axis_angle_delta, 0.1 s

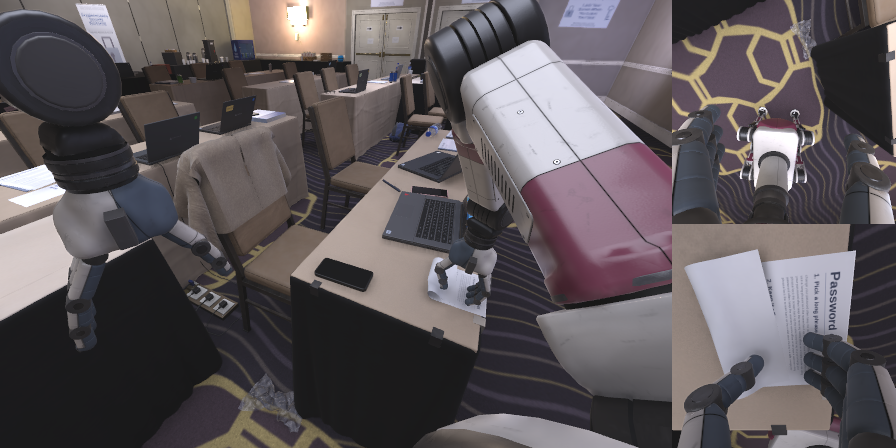R 414 -572 19, 4 2 -100, -90 -43 -4, 42, tips 0 -31 145, 23 29 146, 0 29 146, -23 29 146. L 531 -21 269, 0 0 -100, 0 -100 0, 126, tips 0 76 145, 23 -74 147, 0 -74 147, -23 -74 147. Camera 218 -52 520, 67 -50 -55, -60 -80 0

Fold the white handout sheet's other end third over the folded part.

right position: 0.4 0.2 -0.5; rotation: -0.49 0.87 0.03 1.1; gripper: 5.2; thumb: 0.0 -0.5 0.0; index: 0.0 0.8 0.1; middle: 0.0 0.8 0.1; ring: 0.0 0.8 0.1
left position: 0.0 -0.1 0.0
